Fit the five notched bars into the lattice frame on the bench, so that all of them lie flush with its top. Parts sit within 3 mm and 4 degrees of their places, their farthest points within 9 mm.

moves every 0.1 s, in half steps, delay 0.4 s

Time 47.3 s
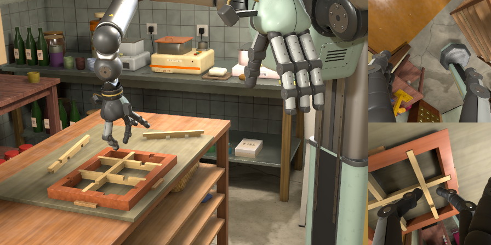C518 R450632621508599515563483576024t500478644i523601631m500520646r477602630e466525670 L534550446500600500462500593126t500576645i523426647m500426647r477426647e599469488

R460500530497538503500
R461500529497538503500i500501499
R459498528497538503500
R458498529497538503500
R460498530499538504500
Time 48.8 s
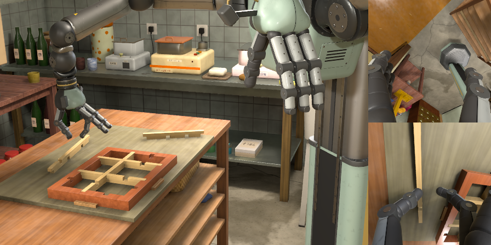C518 R414634644508600499599492486024t500478644i523602629m500520646r477602629e468533679 L534550446500600500462500593126t500576645i523426647m500426647r477426647e599469488

hold
R504498501
hold
hold
hold
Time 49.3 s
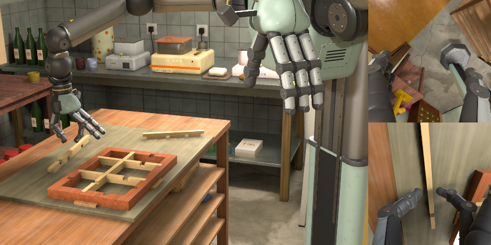C518 R410638647507600498597493478024t500478644i523602629m500520646r477602629e467537677 L534550446500600500462500593126t500576645i523426647m500426647r477426647e599469488

hold
R503498500
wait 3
R504512499501500499500
R504524499
R504530499
R503528500
R503524503
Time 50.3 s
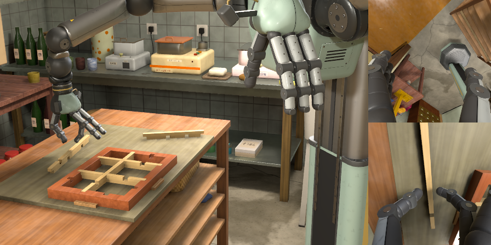C518 R410638646507600498597493478024t500478644i523602629m500520646r477602629e467537676 L534550446500600500462500593126t500576645i523426647m500426647r477426647e599469488

R503518503
R503510500
R503502500
hold
hold
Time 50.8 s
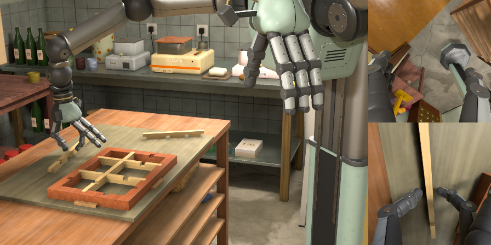C518 R411645646508600499597492478024t500478644i523602629m500520646r477602629e467541674 L534550446500600500462500593126t500576645i523426647m500426647r477426647e599469488

R503498503t500502500m500497500
R501498504t500506500m500496500
Rt500509500m500495500e497496489
Rt500504500m500495500
Rt500504500m500495500
Rt500499500m500499500
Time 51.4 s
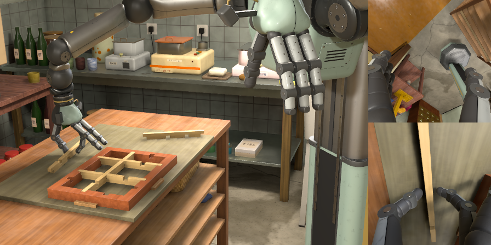C518 R411647646507600499597492478020t500480644i523602629m500518646r477602629e467542674 L534550446500600500462500593126t500576645i523426647m500426647r477426647e599469488

Rt500512496i500498502m500482492r500497502
R501496501t500523488i500495504m500466479r500494505
R501484501t500531482i500494505m500458469r500494505
R503468500t500528483i500494505m500460471r500494505
R511448494t500528484i500494505m500460472r500494505
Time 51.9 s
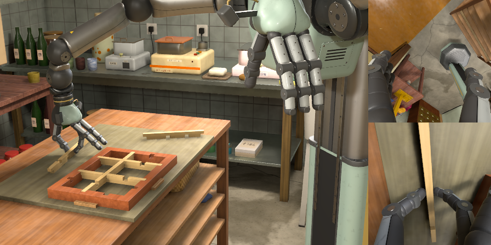C518 R410647646507600499597492478009t500485644i523602630m500512646r477602630e467541673 L534550446500600500462500593126t500576645i523426647m500426647r477426647e600469487

R521438484501502499500t500527485i500494505m500461473r500493505
R545448460501504499500i500494504r500493504
R568470435500506500500r500493504
R579488426500506500500t500526485i500497502r500493504
R581492425499506499500i500495503r500493504
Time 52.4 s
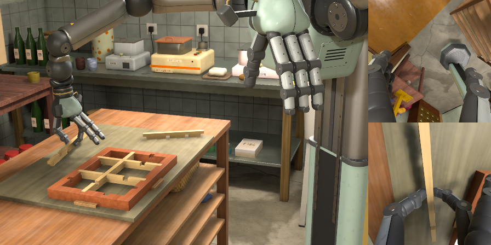C518 R412637645508600499597492477006t500488643i523593637m500511645r477592637e467535677 L534550446500600500462500593126t500576645i523426647m500426647r477426647e600469487

R579496424499508499500r500493504e497500489
R581496422499508499500e495498479
R581496425500508500500
R581496425499508499500i500498501
R581496425499506499500e489490456
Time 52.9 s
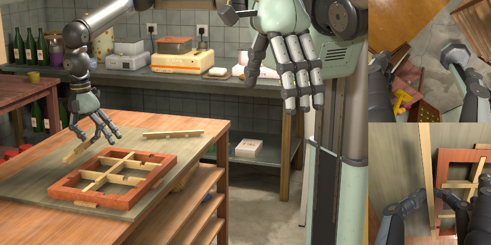C518 R432633625507600499596493472006t500488643i523586642m500511645r477582644e468533680 L534550446500600500462500593126t500576645i523426647m500426647r477426647e599469487

R578496428499506499500e489486451
R572504434500506500500i500498501e489498448
R561514445
R540518464499502499500
R521522484
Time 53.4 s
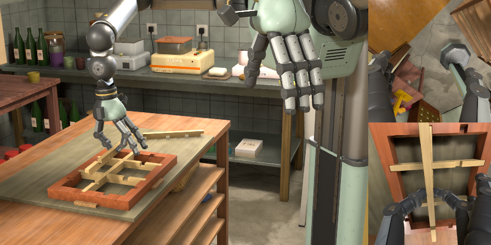C518 R451632607507600498594493466006t500488643i523584643m500511645r477579645e467533674 L534550446500600500462500593126t500576645i523426647m500426647r477426647e599469487

R508514497
hold
hold
R500498503
hold
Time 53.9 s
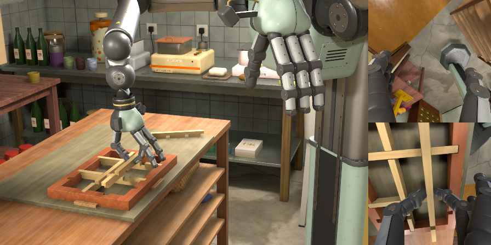C518 R463637596507600498593492463006t500488643i523582644m500511645r477579645e465535664 L534550446500600500462500593126t500576645i523426647m500426647r477426647e599469487

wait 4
R500498503
hold
hold
R501500504
hold
R501502504
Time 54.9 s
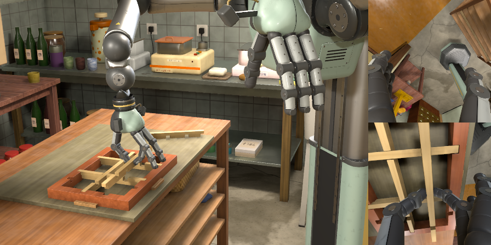C518 R463637596508600498593492463006t500488643i523582644m500511645r477579645e465535664 L534550446500600500462500593126t500576645i523426647m500426647r477426647e599469487

R503506503499500501500
R504510504
R504510504
R503508506
R501510504
R501510501
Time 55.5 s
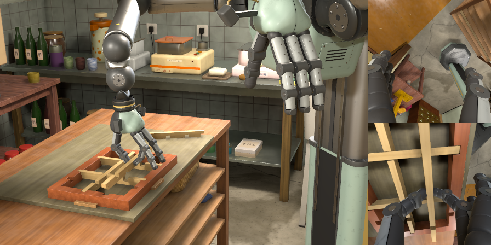C518 R463638596507600498593493463006t500488643i523582644m500511645r477579645e465536664 L534550446500600500462500593126t500576645i523426647m500426647r477426647e599469487

R501512501
R501512501499500499500
R500512503497500497500
R500512506496500493500
R500512506496500490500
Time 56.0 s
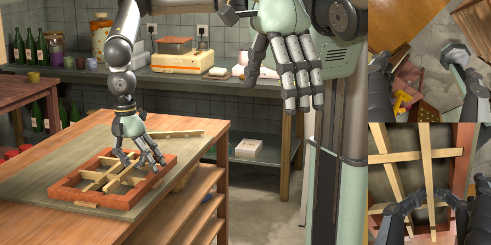C518 R463641596507600497593493463006t500488643i523582644m500511645r477579645e465538664 L534550446500600500462500593126t500576645i523426647m500426647r477426647e599469487

R501510504497500492500
R501508501
R500504500499500499500
R501502501
hold
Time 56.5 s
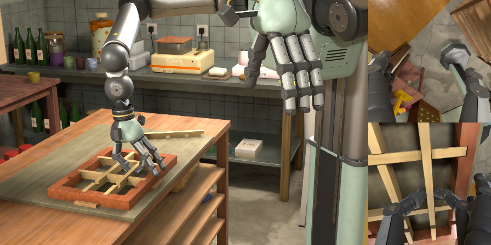C518 R463645596513599495592486464006t500488643i523582644m500511645r477579645e465541665 L534550446500600500462500593126t500576645i523426647m500426647r477426647e599469487

hold
Rt500514493m500478489
Rt500499500m500499500
Rm500500501
R500500503t500499500m500500499
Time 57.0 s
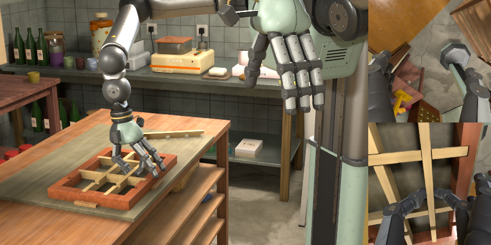C518 R463646596514599494592485464006t500488643i523582644m500511645r477579645e465541665 L534550446500600500462500593126t500576645i523426647m500426647r477426647e599469487

Rm500500499
R503498503t500499500
R503492503t500495500i500501499m500503499r500501499
R501484501t500493501i500511493m500505500r500512493
R501468501t500493501i500513492m500506501r500517490
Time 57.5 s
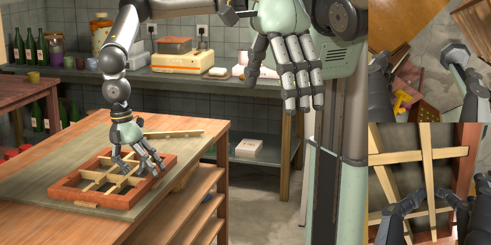C518 R463646596514599494592485464011t500486643i523582644m500514646r477579645e465541665 L534550446500600500462500593126t500576645i523426647m500426647r477426647e599469487

R502456507500502500500t500496501i500513491m500503501r500516490
R509448531500510500500i500511492r500511492
R519450558500518500500i500508494r500506495
R527466582501526501500i500505496r500504496
R531486597501532501500i500502498r500503497e529490594 Le493502499
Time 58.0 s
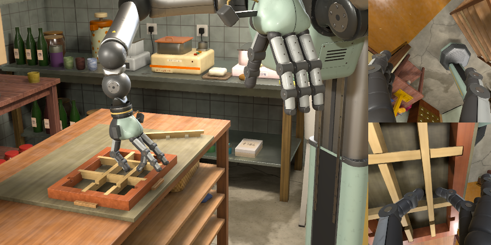C518 R463640597514599494592485463023t500479644i523594636m500519646r477595636e465538667 L534550446500600500462500593126t500576645i523426647m500426647r477426647e599469487

R530496598501534501500r500504496
R531498594501534501500r500503498
R531500589503536500500i500503497
R528500586503536500500r500504496
R527500584503534503500
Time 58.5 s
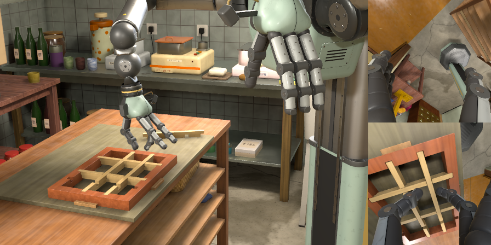C518 R469632618510599492580487441023t500479645i523601631m500519646r477598633e472534691 L534550446500600500462500593126t500576645i523426647m500426647r477426647e599469487

R528498586503536503500r500502498
R530498587503536500500
R528498586503536500500
R528498589503536500500
R530498593504536501500
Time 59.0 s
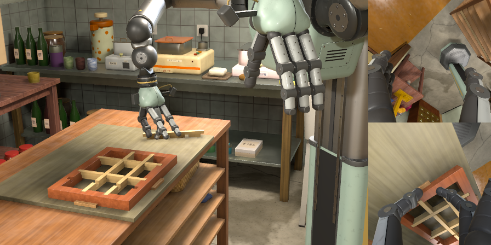C518 R477633641506599491556489418023t500479645i523600631m500519646r477602629e488536715 L534550446500600500462500593126t500576645i523426647m500426647r477426647e599469487

R531500597504534501500
R533502596503532500500
R530510590503528500500e602508538
R525518575501520501500e582510524
R515524545501512501500
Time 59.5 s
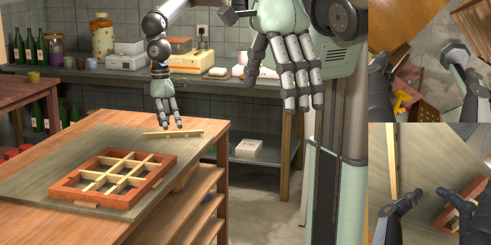C518 R484632666502600492526492404023t500479645i523600631m500519646r477603629e514537733 L534550446500600500462500593126t500576645i523426647m500426647r477426647e599469487

R507524521
R502514507500502500500
hold
hold
hold
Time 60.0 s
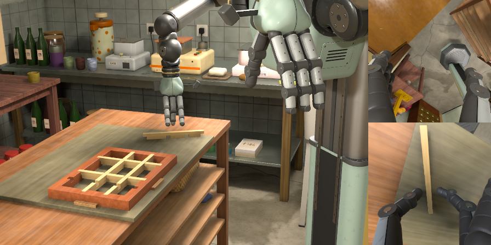C518 R490638682501600493509493401023t500479645i523600631m500519646r477603629e532538739 L535550446500600500462500593126t500576645i523426647m500426647r477426647e599469487

hold
hold
R501500499
hold
R503506500
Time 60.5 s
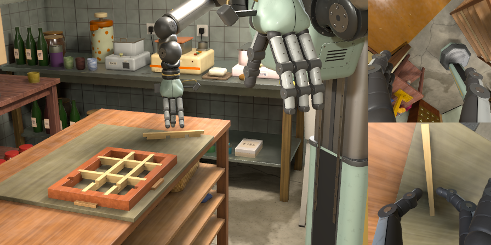C518 R490638682501600493509493401023t500479645i523600631m500519646r477603629e532538739 L534550446500600500462500593126t500576645i523426647m500426647r477426647e599469487

R506518497
R506528497
R504532499
R503530500
R503524500500500500500
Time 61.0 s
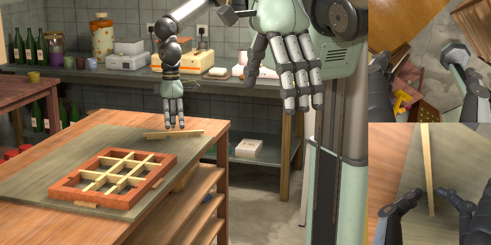C518 R490640682501600493509493401023t500479645i523600631m500519646r477603629e531538739 L534550446500600500462500593126t500576645i523426647m500426647r477426647e599469487

R503514500
hold
hold
hold
hold
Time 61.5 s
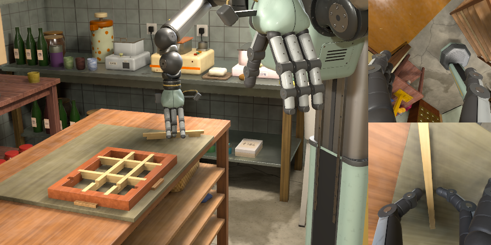C518 R490647681501600493509493401023t500479645i523600631m500519646r477603629e527538738 L534550446500600500462500593126t500576645i523426647m500426647r477426647e599469487

R501500499
hold
R501500499
R501498499
hold
R503498500
Rt500501500i500502498m500499500
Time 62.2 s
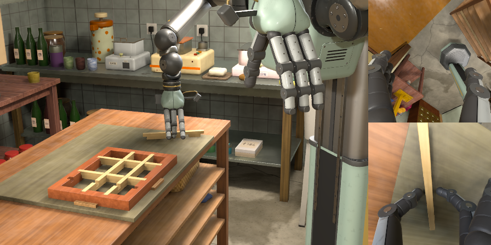C518 R490648681501600493509493401023t500479645i523600631m500519646r477603629e527538738 L534550446500600500462500593126t500576645i523426647m500426647r477426647e599469487

R503498503t500504500m500496500
R501498504t500508500m500496500
Rt500504500m500496500
Rt500504500m500496500
Rt500504500m500496500
R501496501t500502500m500498500
